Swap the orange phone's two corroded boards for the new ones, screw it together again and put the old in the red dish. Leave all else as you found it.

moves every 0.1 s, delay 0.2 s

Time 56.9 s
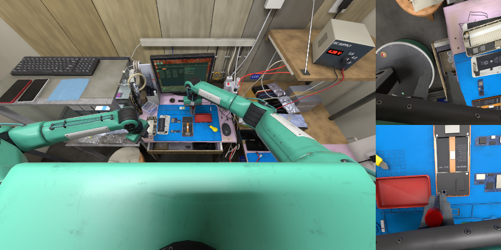C560 R512680376497597478400498507006e579611323 L445663322501600500542500591026e360592287 E500560

R501499498499557501500
R501500498499557501500
R501500499499550502500
R501500499499542502500
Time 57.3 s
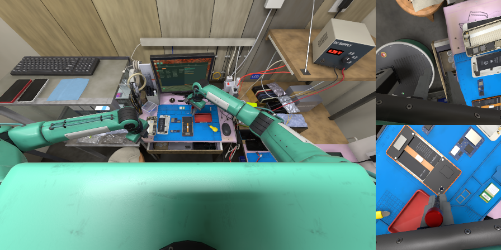C560 R512680376480597487438497579006e587619315 L445663322501600500542500591026e359592287 E500560

R502501498499531501500
R501502498499521500500
R501502499500511500500
hold
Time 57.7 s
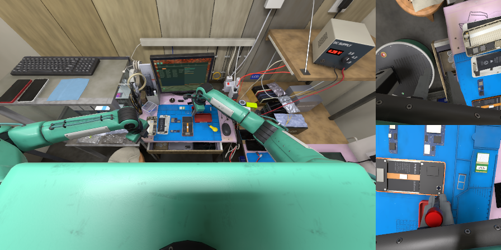C560 R512681376474597498482497598006e591624310 L445663322501600500542500591026e359592287 E500560

hold
R501499499
R500498500
R500500500
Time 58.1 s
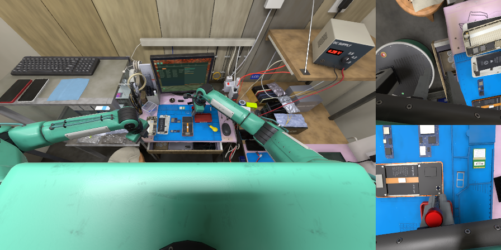C560 R512680376474597499486497599006e591624309 L445663322501600500542500591026e359592287 E500560

R501501499
R501501498
hold
hold
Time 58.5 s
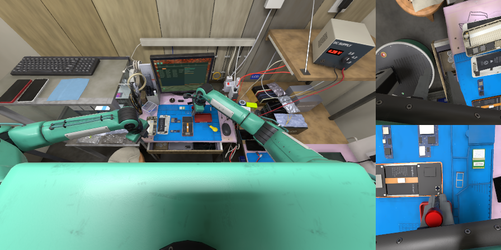C560 R512681376474597499485497599006e591624309 L445663322501600500542500591026e359592287 E500560

R501499498
R500498498
R500499499
R501501499
